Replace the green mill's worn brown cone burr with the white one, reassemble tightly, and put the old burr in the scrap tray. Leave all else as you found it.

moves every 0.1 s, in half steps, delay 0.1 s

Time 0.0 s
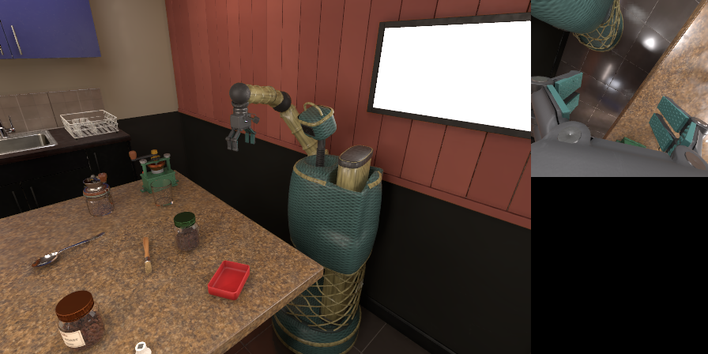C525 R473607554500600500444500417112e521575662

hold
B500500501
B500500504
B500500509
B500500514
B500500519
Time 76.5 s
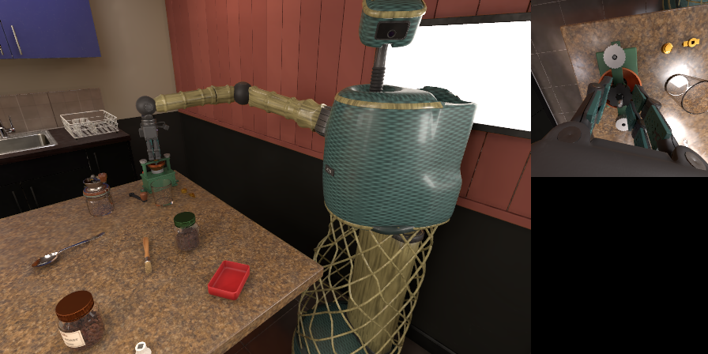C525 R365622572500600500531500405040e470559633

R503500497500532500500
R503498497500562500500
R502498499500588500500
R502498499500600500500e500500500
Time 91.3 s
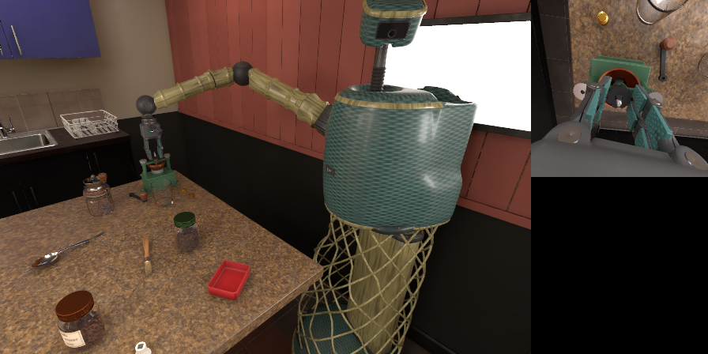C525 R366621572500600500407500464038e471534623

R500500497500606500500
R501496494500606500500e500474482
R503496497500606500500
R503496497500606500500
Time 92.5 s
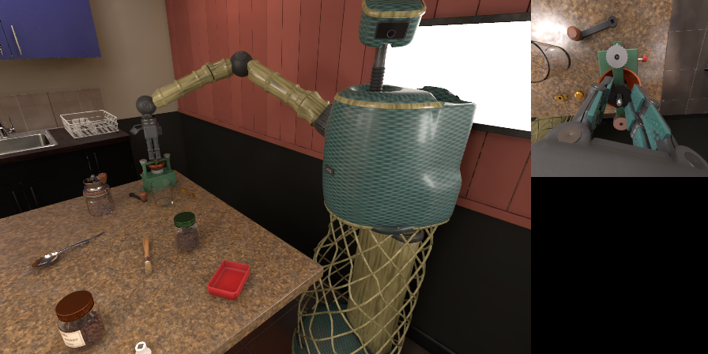C525 R366622572500600500452500588032e471524616

R503498497500400500500
R503498497500394500500
R503498497500392500500
R503498497500390500500
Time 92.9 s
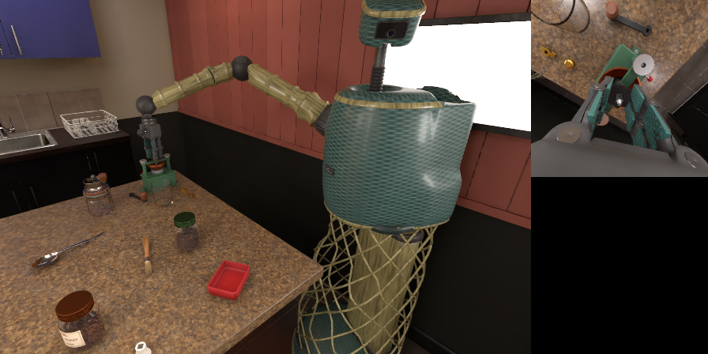C525 R366622572500600500405500530032e471530621

R503498497500392500500e500522516
R502498499500394500500
R502498499500392500500
R502498499500392500500
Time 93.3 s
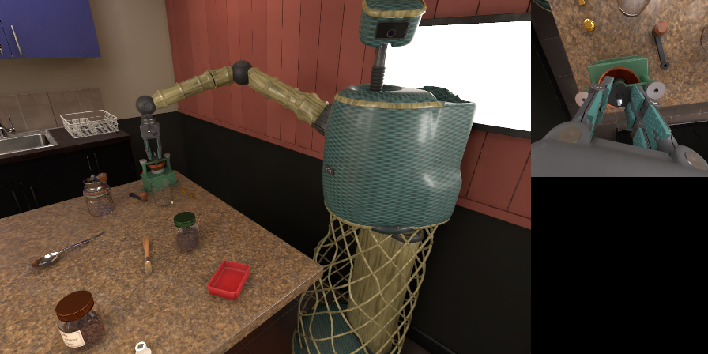C525 R366621572500600500412500452032e471535624

R502496499498394501500
R502494499498394501500
R502492499500392500500e499548524
R500492497500394500500e499578534
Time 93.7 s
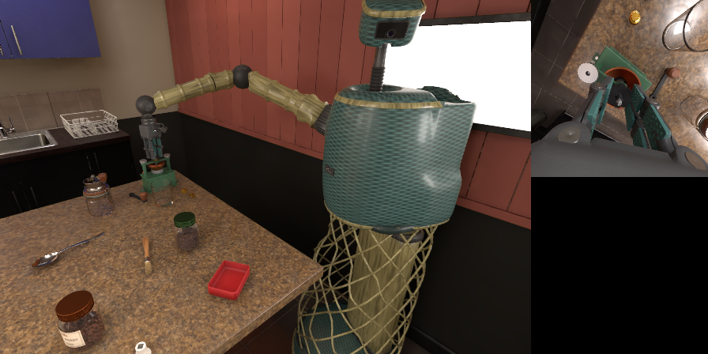C525 R366621572500600501474501404032e471542628

R502490499498398501500e497580531
R502488499498418501500e498548517
R502488499498456501500e501516507
Re501500502
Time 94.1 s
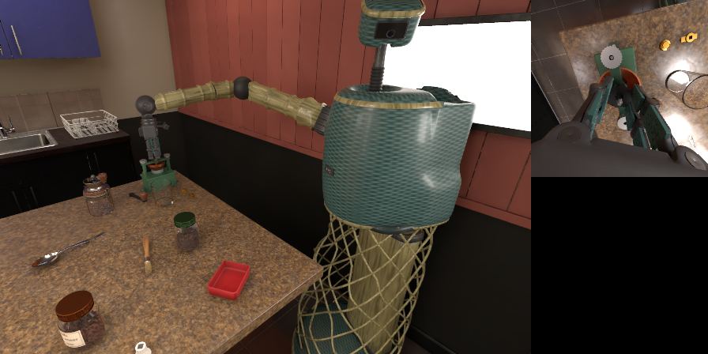C525 R366621572500600500530500405032e470553632

hold
hold
R502494499500500500510
R502498499500502500506
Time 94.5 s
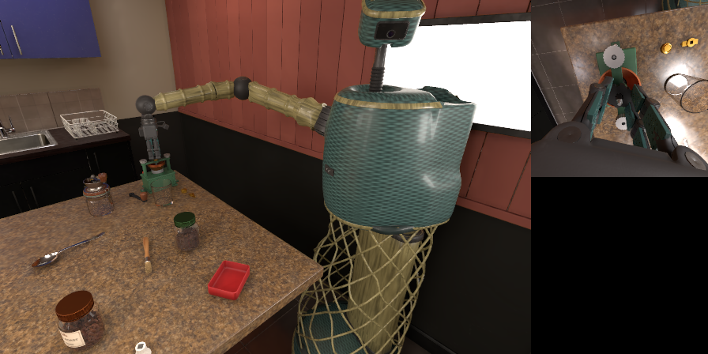C525 R366621572500600501531501405037e470553632

R502500499498522501500
R500502497498550501500
R500500497500576500500e501474492
R502500496500594500500e499440477
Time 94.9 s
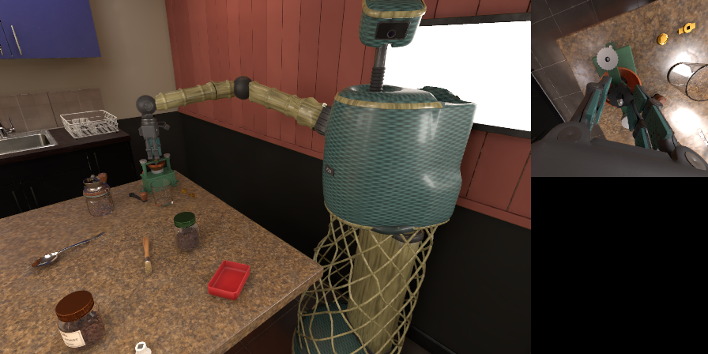C525 R365622572500600500498500400038e470550631

R502496496500602500500e502420467
R503494497500606500500e504438473
R503496497500606500500
R501500502500606500500
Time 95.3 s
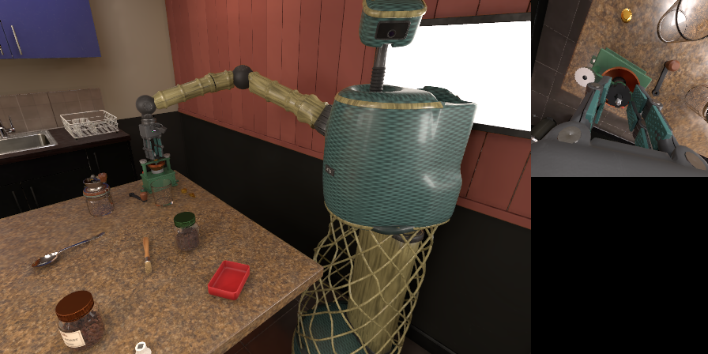C525 R366621572500600500429500430038e471538626

R500502503500606500500
R502498499500606500500
R502496496500606500500e500474484
R503496495500606500500
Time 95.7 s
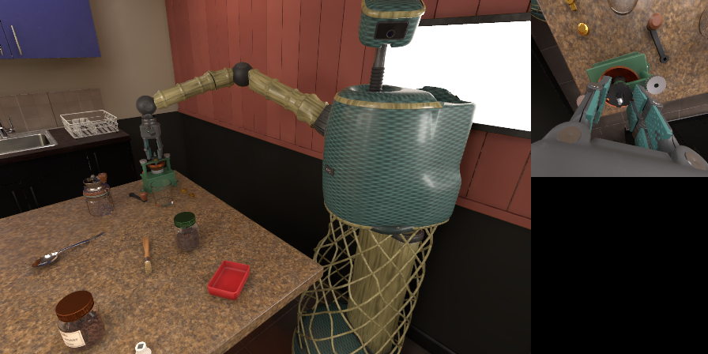C525 R366622572500600500400500502038e471534623

R502498496500608500500
R500498497500608500500
R500500500500606500500
R500498500500606500500e501472479
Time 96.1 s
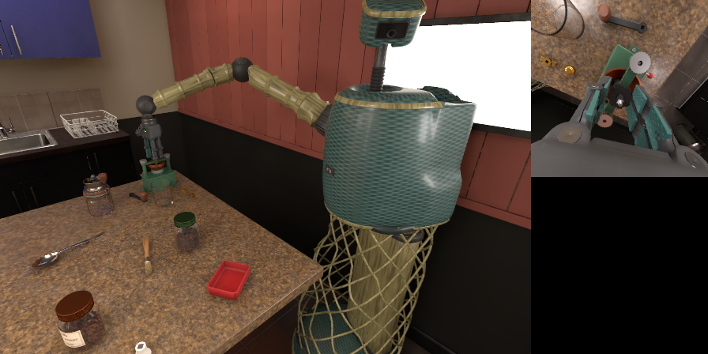C525 R366622572500600500432500573038e471529620

R502496496500594500462
R503496497500556500500
R503498497500514500500
R503498497500474500500
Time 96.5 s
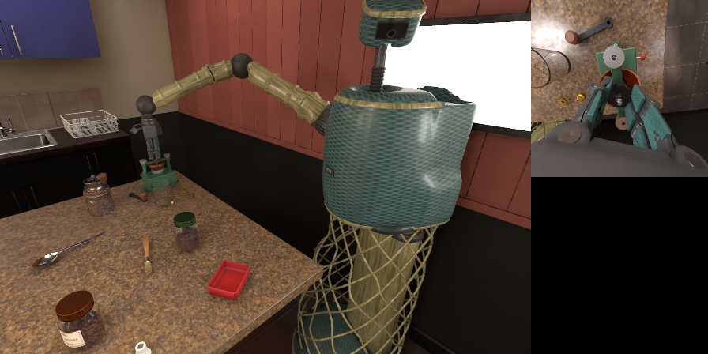C525 R366621572500600500470500595033e471525617

R503498497500442500500
R503498497500416500500
R503498497500400500500
R503498497500392500500
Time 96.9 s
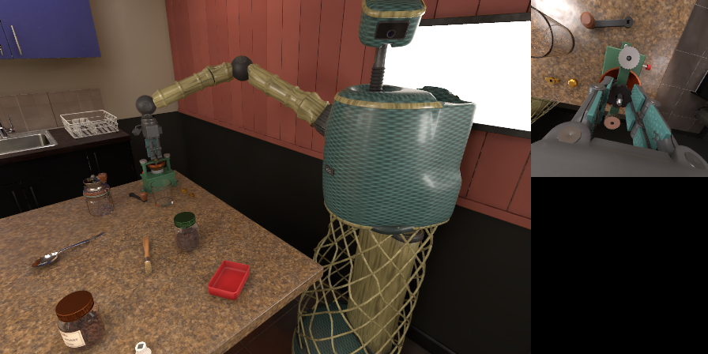C525 R366621572500600500424500565033e471530621

R503498497500392500500e500522516
R503498497500392500500
R502498499500392500500
R502498499500394500500
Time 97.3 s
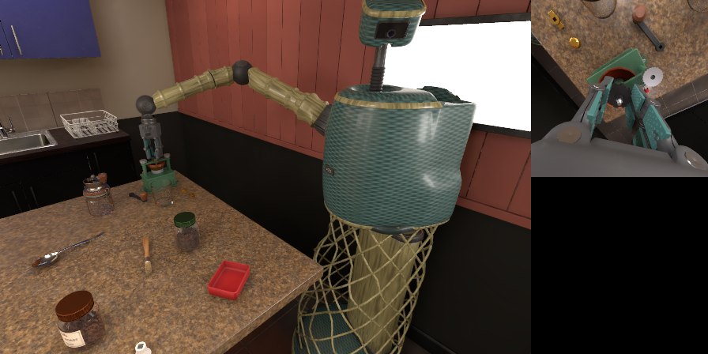C525 R366621572500600500401500490033e471535624

R502498499500394500500
R502498499500392500500
R502496499500392500500
R502494499498394501500
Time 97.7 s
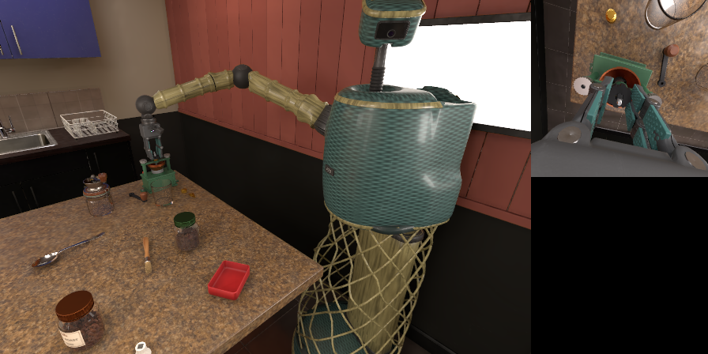C525 R366621572500600500438501421033e471539626

R502494499498394501500e499542521
R500492497500394500500e498574530
R502490499498396501500e496582529
R502488499498416501500e498550517
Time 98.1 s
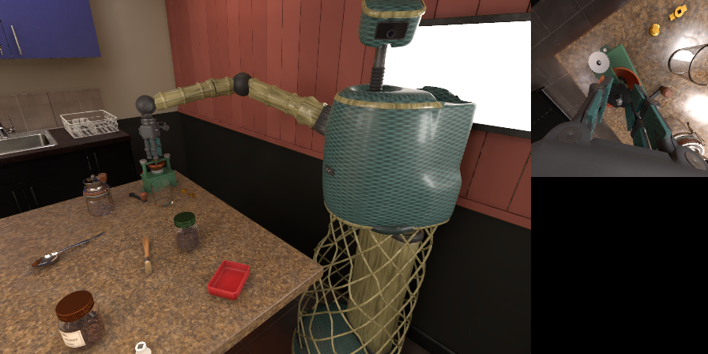C525 R366621572500600500512500401033e470552632

R500488497498458501500
R500496497501488502500
R500500497
hold
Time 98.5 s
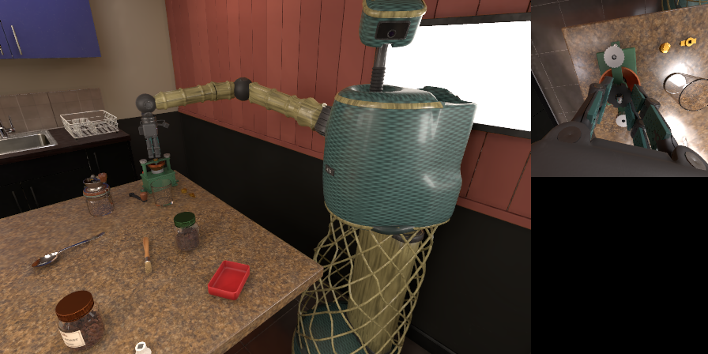C525 R366620572500600500531500405033e470554632

hold
R502476499
R505456496
R517444483500500500500
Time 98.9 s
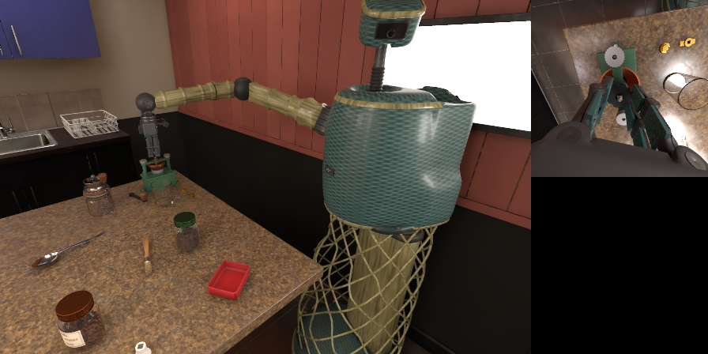C525 R366616572500600500530500405033e471552632

R535452467500502500500
R558474445499514498500
R572500433499530498500
R578514428499548498500
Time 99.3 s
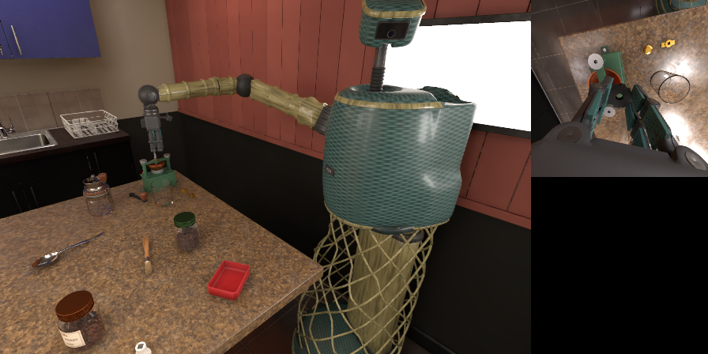C525 R377610562499600500520501402033e474549635

R577518427499562498500
R577516427499568498500
R577516427499570498500
R580516427499570498500e497498497
